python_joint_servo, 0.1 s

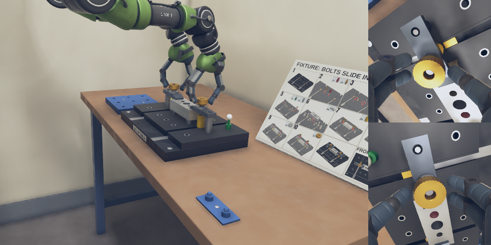R joints -14 18 68 -13 -58 -155, 592 -101 144, -17 2 -99, -98 12 17, 43, tips 0 -31 145, 12 29 147, -12 30 147. L joints -12 19 67 13 -58 153, 592 99 144, -14 9 -99, 81 -56 -17, 43, tips 0 31 145, 12 -29 147, -12 -30 147. Torso joints 841. Base. Camera 62 -956 413, 45 83 -33, 88 -47 5
right.servo_j([-0.252, 0.320, 1.182, -0.219, -1.010, -2.697])
right.gripper.move(0.043)
right.move_thumb(0.000, -0.031, 0.145)
right.move_index(0.012, 0.029, 0.147)
right.move_middle(-0.012, 0.030, 0.147)
left.servo_j([-0.210, 0.326, 1.171, 0.233, -1.013, 2.675])
left.gripper.move(0.043)
left.move_thumb(0.000, 0.031, 0.145)
left.move_index(0.012, -0.029, 0.147)
left.move_middle(-0.012, -0.030, 0.147)
torso.move(0.841)
base.move(0.000, 0.000, 0.000)

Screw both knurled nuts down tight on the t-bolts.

right.servo_j([-0.239, 0.305, 1.203, -0.094, -0.962, -2.957])
right.move_index(0.012, 0.028, 0.146)
right.move_middle(-0.012, 0.029, 0.147)
left.servo_j([-0.224, 0.312, 1.191, 0.107, -0.965, 2.935])
left.move_thumb(0.000, 0.030, 0.145)
